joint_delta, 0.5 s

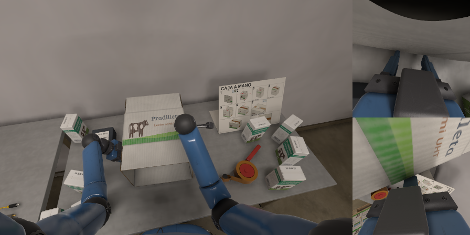R joints -27 13 107 -23 -100 -83, 550 -75 215, 45 -20 -87, 88 24 40, 0. L joints 23 13 74 34 -96 -104, 500 258 48, 8 -57 -82, -99 -13 -1, 60. Torso joints 741. Base. Head 0 52. Camera 106 -1 881, 62 0 -78, 0 -100 0

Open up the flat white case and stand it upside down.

R542487521534509480500 L473492517460516524500 B500500500
